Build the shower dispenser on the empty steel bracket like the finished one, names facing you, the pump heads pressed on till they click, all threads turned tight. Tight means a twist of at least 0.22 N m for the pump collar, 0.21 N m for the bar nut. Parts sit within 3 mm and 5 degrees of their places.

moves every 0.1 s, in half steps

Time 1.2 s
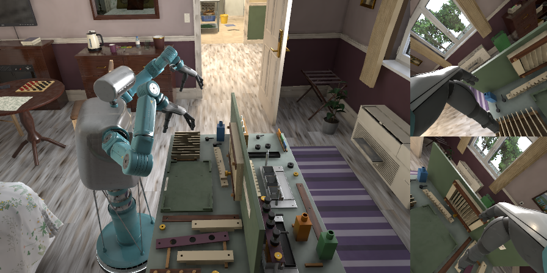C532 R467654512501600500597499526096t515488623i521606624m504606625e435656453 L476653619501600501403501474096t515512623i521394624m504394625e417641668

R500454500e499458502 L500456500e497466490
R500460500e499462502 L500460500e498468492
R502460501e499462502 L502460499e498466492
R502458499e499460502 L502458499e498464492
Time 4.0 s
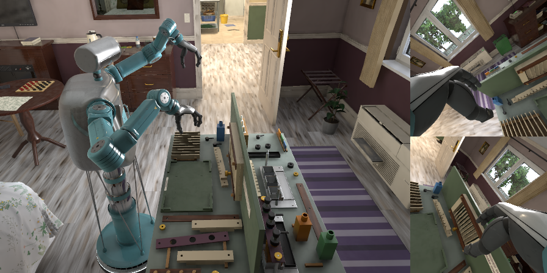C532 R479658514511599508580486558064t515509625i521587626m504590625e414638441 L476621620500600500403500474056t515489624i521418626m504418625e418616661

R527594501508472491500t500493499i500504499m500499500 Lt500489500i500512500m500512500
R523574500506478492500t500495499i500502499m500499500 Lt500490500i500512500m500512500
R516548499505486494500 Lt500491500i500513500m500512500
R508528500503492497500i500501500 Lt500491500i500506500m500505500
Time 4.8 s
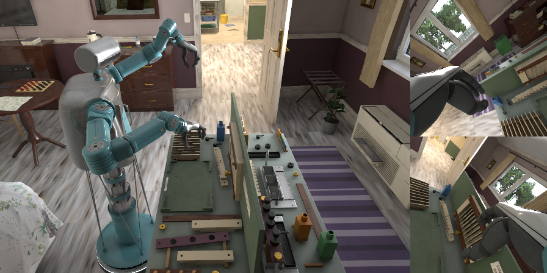C532 R483674514515598515569479569070t515504624i521590625m504589625e409639439 L477621620500600500403500474010t516466622i521443624m504438624e418616661

Lt501490497i500506498m500503499
Lt499506502i500493502m500498501
R500500500
Lt499506502m500498501 B500505498
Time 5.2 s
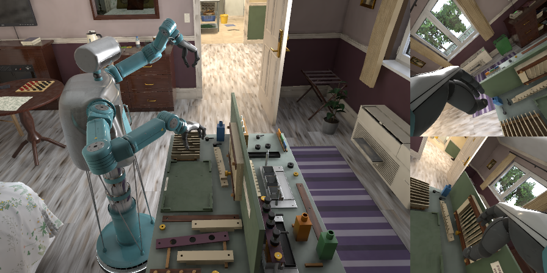C532 R483674514515598515569479569070t515504624i521590625m504589625e409639439 L477621620500600500403500474016t515468624i521438625m504438625e418616661

B500513496
B500523492
B500532489
B500540486
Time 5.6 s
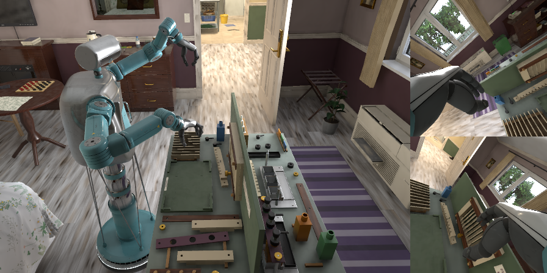C532 R479674521515598514571479567070t515504624i521590625m504589625e404639447 L475621627500600500403500476018t515470624i521437625m504437625e418616668

B501547484
R501500502 B501554482
B501559480
B501563479
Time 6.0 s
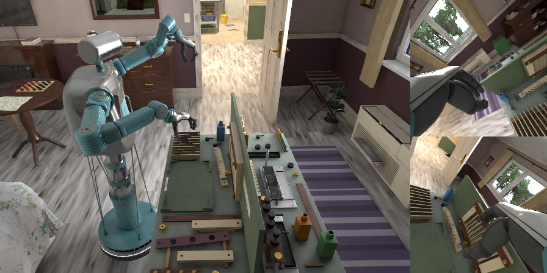C532 R470674538516598513575479563070t515504624i521590625m504589625e392639467 L473621644500600500402500482018t515470624i521437625m504437625e418616687

B501566477
B501568477
B501568477
B501567477
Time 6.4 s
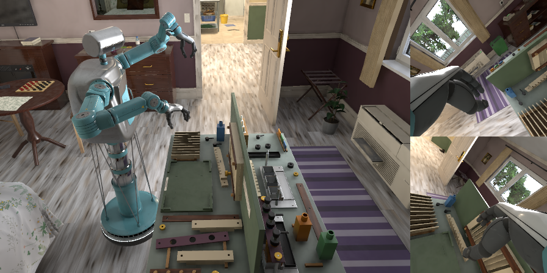C532 R461674560517598512579479558070t515504624i521590625m504589625e378639494 L471621666500600500401500489018t515470624i521437625m504437625e419616712

B501564477
B501561479
B501556481
B501550483
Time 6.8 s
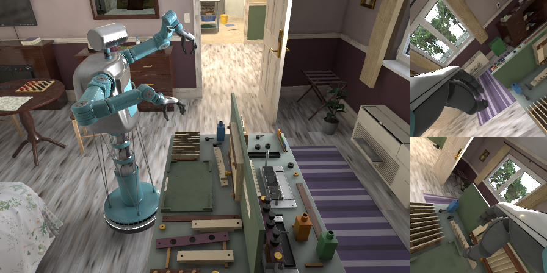C532 R454674579518598511583479552070t515504624i521590625m504589625e367639520 L471621684500600500400500495018t515470624i521437625m504437625e422616734

B500544485
B500536488
B500527491
B500518493
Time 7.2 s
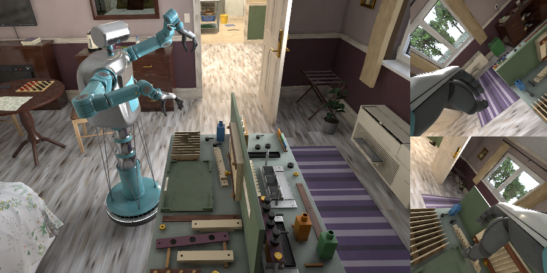C532 R451673590518598510584479550070t515504624i521590625m504589625e361639536 L471621695500600500400500499018t515470624i521437625m504437625e424616748

B500509496
B501504498
B502504497
B503508493
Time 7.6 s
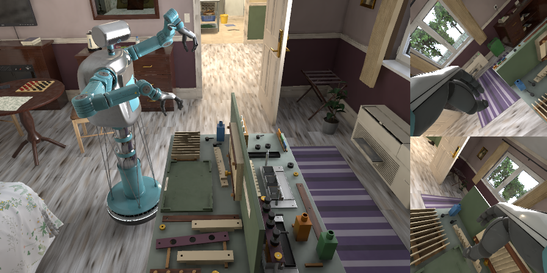C532 R451674591518598510585479549070t515504624i521590625m504589625e360639538 L472621695500600500400500500018t515470624i521437625m504437625e426616750

B505512489
B507517485
B509521482
B511525478
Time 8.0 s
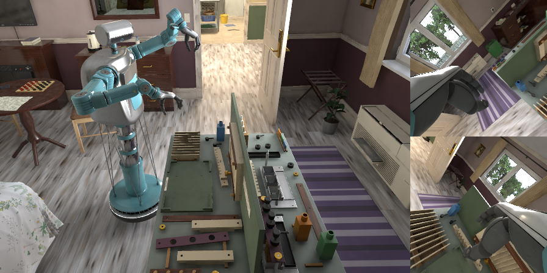C532 R450674594519598509587479544070t515504624i521590625m504589625e357639545 L476621697500600500400500505018t515470624i521437625m504437625e432616753

B513528475
B515532472
B516536469
B518539465
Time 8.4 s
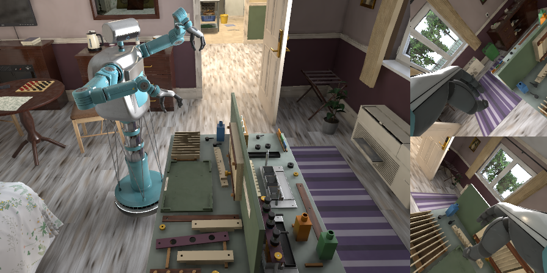C532 R449674599520598508591479536070t515504624i521590625m504589625e352639558 L485621699500600500401500514018t515470624i521437625m504437625e445616759

B519542462
B521545460
B523547457
B524550454
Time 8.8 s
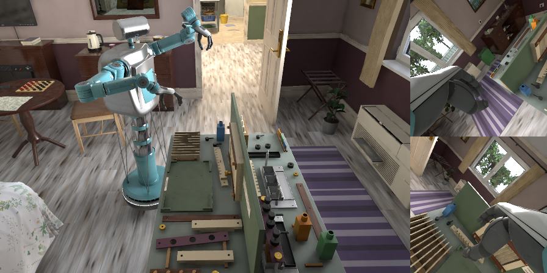C532 R449674607520598505595479525070t515504624i521590625m504589625e348639578 L497621702500600500404500526018t515470624i521437625m504437625e464616766

B525553452
B527556450
B528558448
B529559446
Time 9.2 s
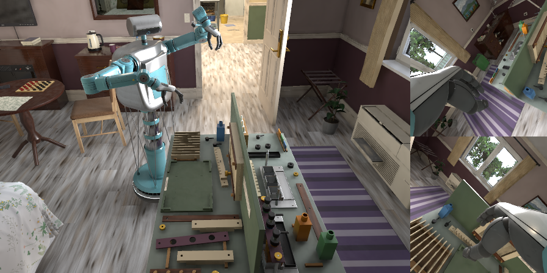C532 R450674616521598502597479509070t515504624i521590625m504589625e345639603 L512621702500600500409500541018t515470624i521437625m504437625e489616771

B530561445
B531563443
B531564442
B531565441
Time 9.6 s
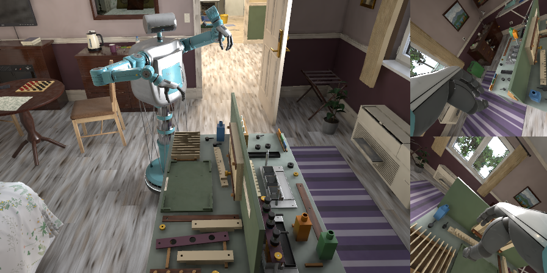C532 R452674625521598499598479494070t515504624i521590625m504589625e347639631 L527621701500600500416500555018t515470624i521437625m504437625e518616771

B532565440
B533566440
B533567440
B533567439
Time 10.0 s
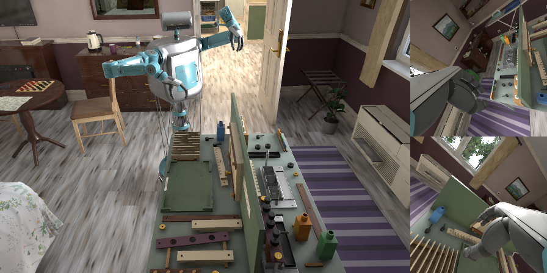C532 R457674636520598494594479474070t515504624i521590625m504589625e355639660 L546621695500600500429500571018t515470624i521437625m504437625e548616767

B533566439
B533566440
B532566441
B531565441
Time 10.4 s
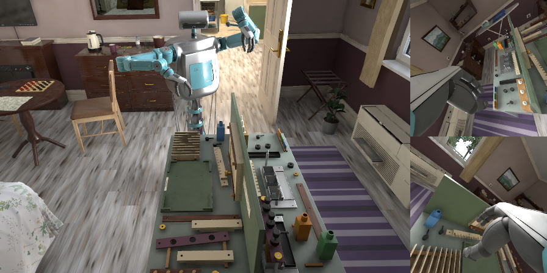C532 R464674645519598491588479457070t515504624i521590625m504589625e367639687 L562621686500600500444500583018t515470624i521437625m504437625e577616757

B531564442
B531562443
B530560445
B528559447
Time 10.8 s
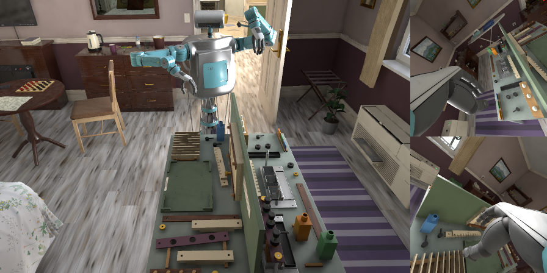C532 R471674652517598488579479443070t515504624i521590625m504589625e384639711 L575621675500600500459500591018t515470624i521437625m504437625e603616742

B527557449
B526555450
B525552452
B524550455
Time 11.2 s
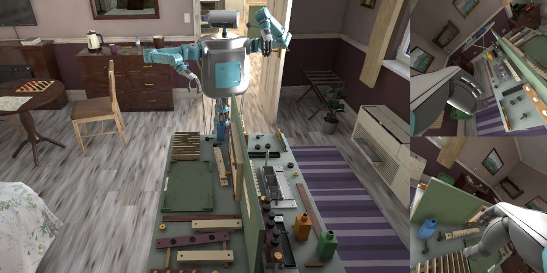C532 R479674657515598485570479431070t515504624i521590625m504589625e401639729 L584621665500600500473500596018t515470624i521437625m504437625e622616726

B523547458
B521544460
B519541463
B517538466
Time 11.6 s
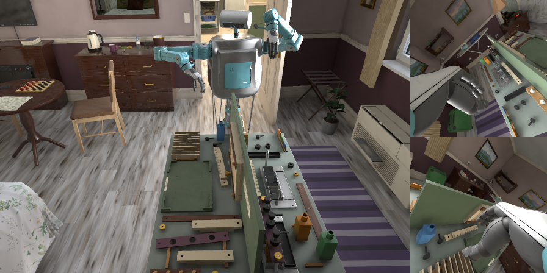C532 R485674660513598484561479424070t515504624i521590625m504589625e417639741 L591621655500600500485500599018t515470624i521437625m504437625e636616711

B515534469
B514531473
B512527476
B510523479
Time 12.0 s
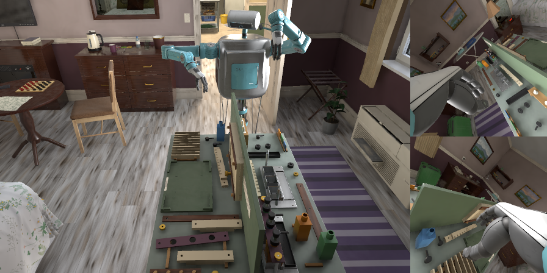C532 R489674662512598483555479419070t515504624i521590625m504589625e429639748 L595621649500600500492500600018t515470624i521437625m504437625e645616699

B509519483
B507516486
B505512490
B503507493
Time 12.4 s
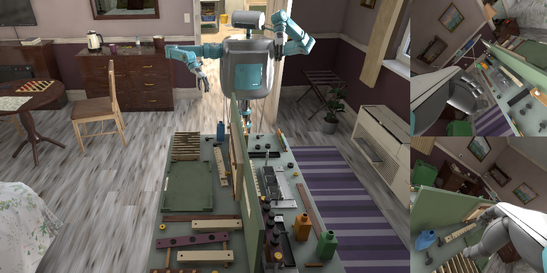C532 R492674662511598482552479417070t515504624i521590625m504589625e436639752 L597621645500600500497500600018t515470624i521437625m504437625e649616693

B501503497
hold
hold
hold
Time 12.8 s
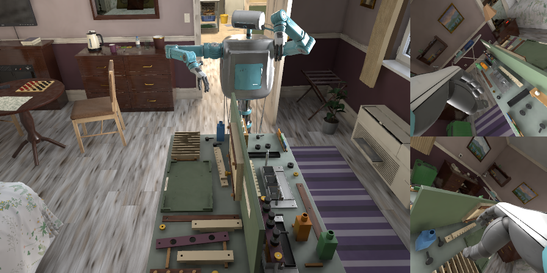C532 R492674663511598482551479417070t515504624i521590625m504589625e436639752 L596621645500600500497500600018t515470624i521437625m504437625e650616692

hold
hold
hold
R511520499501488502500
R525542495505476504500
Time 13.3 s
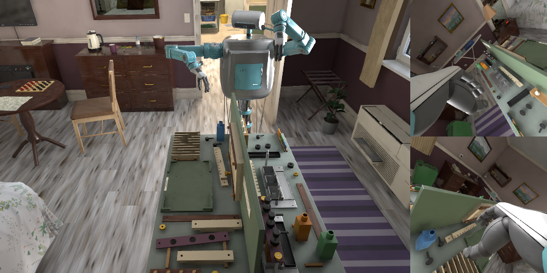C532 R492675663511598483554480418070t515504624i521590625m504589625e437639751 L596621645500600500497500600018t515470624i521437625m504437625e650616692

R539568492506464506500
R547584490507454508500
R554592490508448509500
R556592489508448509500
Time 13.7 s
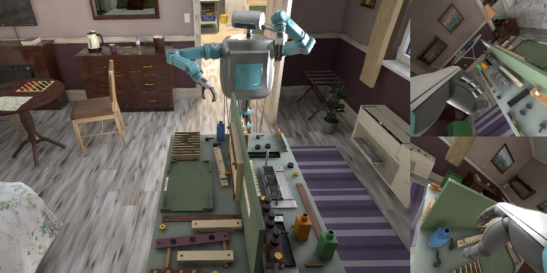C532 R502692661510599491578487439070t515504624i521590625m504589625e439646738 L596621645500600500497500600018t515470624i521437625m504437625e650616692

R554594490506448510500
R555594492506446510500
R555594492504446511500
R552592491503450510500e553544427
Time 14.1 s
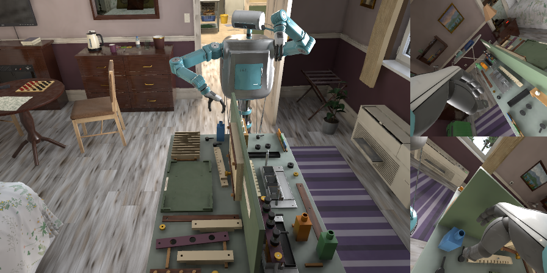C532 R512709660505600498595495468070t515504624i521590625m504589625e448657722 L596621645500600500497500600018t515470624i521437625m504437625e650616692

R544584496502464508500
R531570498500480504500
R515550503499492503500
R505530502
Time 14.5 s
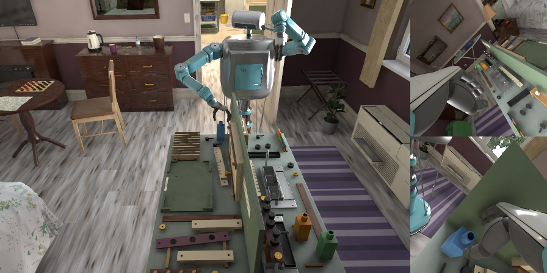C532 R520726659500600501600500491070t515504624i521590625m504589625e455664713 L596621645500600500497500600018t515470624i521437625m504437625e650616692

R500518500
R500510500m500501500
hold
R500500500
hold
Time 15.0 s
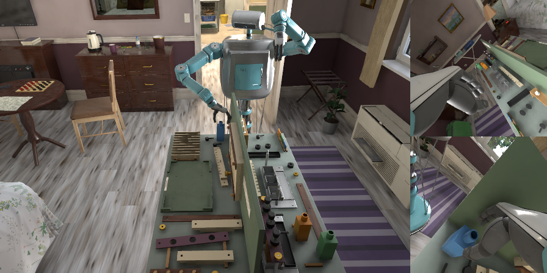C532 R520730659500600500600500491070t515504624i521590625m504589625e456665713 L596621645500600500497500600018t515470624i521437625m504437625e650616692

hold
R500518496500502500500
R499538494500504500500
R500544496
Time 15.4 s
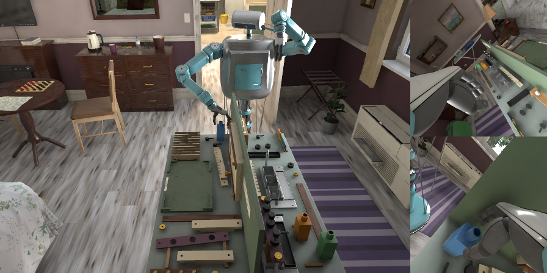C532 R520734658500600500599500489070t515504624i521590625m504590625e456667713 L596621645500600500497500600018t515470624i521437625m504437625e650616692

R500540500
R500530500
R500520500
R500510500
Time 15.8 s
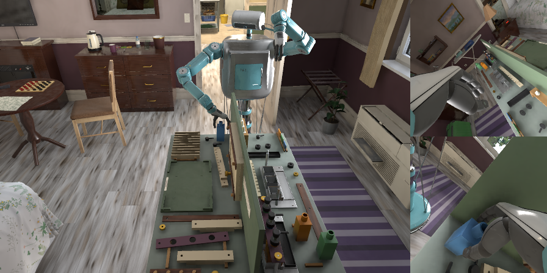C532 R520740658500600500599500489070t515504624i521590625m504590625e458670713 L596621645500600500497500600018t515470624i521437625m504437625e650616692

R500506500
hold
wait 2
Rt500506500i500495500m500495500
hold
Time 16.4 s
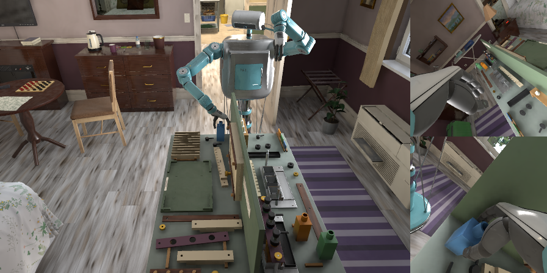C532 R520741658500600500599500489069t515505624i521589625m504589625e458670713 L596621645500600500497500600018t515470624i521437625m504437625e650616692

Ri500495500m500495500
Rt500505500i500495500m500495500
Rt500505500i500495500m500495500
Ri500495500m500495500
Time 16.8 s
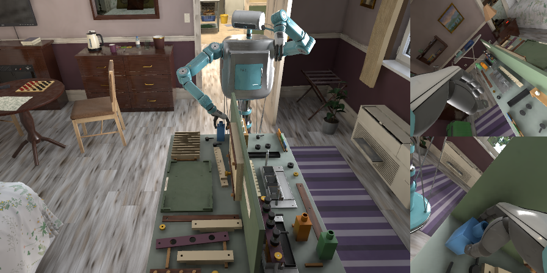C532 R520741658500600500599500489055t515512624i521582625m504582625e458670713 L596621645500600500497500600018t515470624i521437625m504437625e650616692

Rt500504500i500495500m500495500
Rt500504500i500495500m500495500
Rt500499500i500495500m500495500
Rt500503500i500499500m500499500
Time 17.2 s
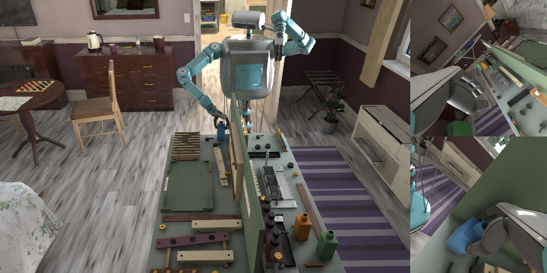C532 R520741658500600500599500489049t515514624i521578626m504578626e458670713 L596621645500600500497500600018t515470624i521437625m504437625e650616692

Rt500508499i500497499m500499499
Rt501514499i500495499m500499499
R500490500i500494499m500497499 L504514502500506500500e514506501
R500474500t501513499i500492499m500495499 L508538507500514500500e541512507
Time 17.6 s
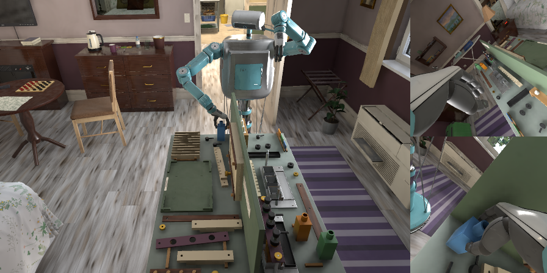C532 R520740658500600500599500489048t515515624i521578625m504578625e458670713 L597623645500600500500500600018t515470624i521437625m504437625e651616692

R500464500 L517568513500526500500e571524515
R501470502 L522594519500538500500e580552515
R500480500 L526612522501544502500e583580517
R501488497 L526618522501546502500
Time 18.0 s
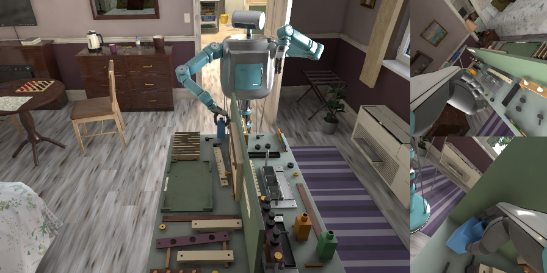C532 R520734658500600500599500489048t515515625i521578625m504578625e457667713 L601644649500600500527500596018t515470624i521437625m504437625e666627696

R499492498 L527618524500546500500
R500496500 L527616524500546500500
L527616524502546499500
L526618522503546501500
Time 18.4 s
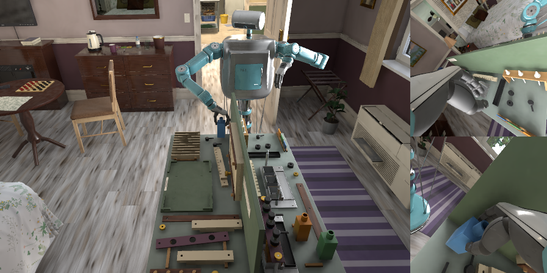C532 R520733658500600500599500489048t515515625i521578625m504578625e456667713 L606666653501600499555500584018t515470624i521437625m504437625e680645703

L526618522501548502500
L526618522500548500500
L527618524500546500500
L526618522500546500500
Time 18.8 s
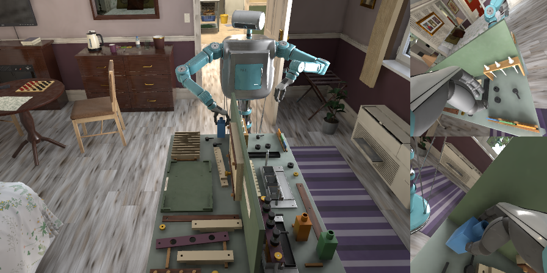C532 R520733658500600500599500489048t515515625i521578625m504578625e456667713 L613694659500600500582500557018t515470624i521437625m504437625e688658714

L526618522500546500500
L526618522500548500500
L527618524499548498500
L527618524499546498500
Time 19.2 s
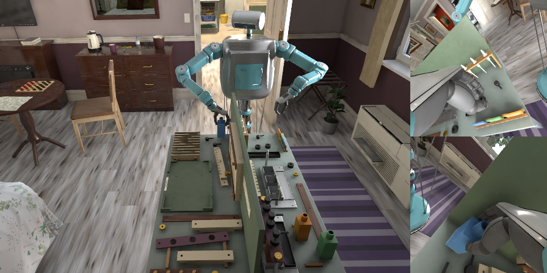C532 R520734658500600500599500489048t515515625i521578625m504578625e456667713 L617716663500600500596500529018t515470624i521437625m504437625e690667720

L523608521500542500500
L519590517500536500500
L513566511499526498500
L506544506499514498500
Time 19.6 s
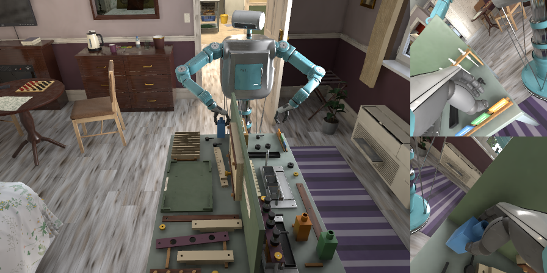C532 R520734658500600500599500489048t515515625i521578625m504578625e456667713 L622737667500600500600500503018t515470624i521437625m504437625e687674721

L502526503
L500512500
L500506500
hold
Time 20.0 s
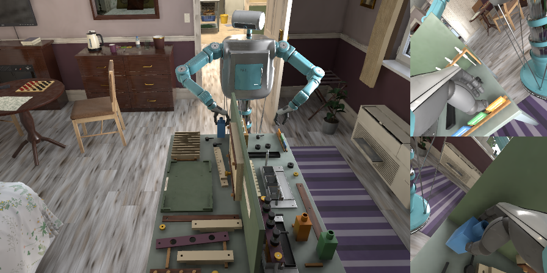C532 R520733658500600500599500489048t515515625i521578625m504578625e456667713 L622740667500600500600500502018t515470624i521437625m504437625e686676721

L500500500
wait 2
L498524501500502500500
L498548501
L498562501e483520498
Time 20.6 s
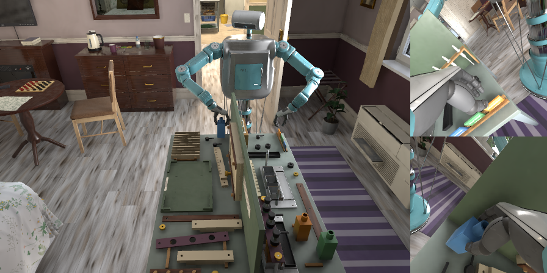C532 R520734658500600500599500489048t515515625i521578625m504578625e457667713 L622745668500600500600500501018t515470624i521437625m504437625e684678721

L500558500498500501500
L500546500
L500530500
L500516500
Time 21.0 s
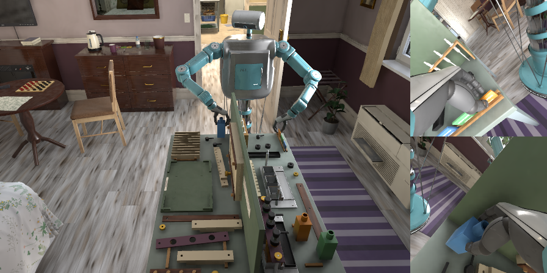C532 R520734658500600500599500489048t515515625i521578625m504578625e457667713 L622754667500600500600500501018t515470624i521437625m504437625e681682721

L500508500
L500504500
hold
hold
hold
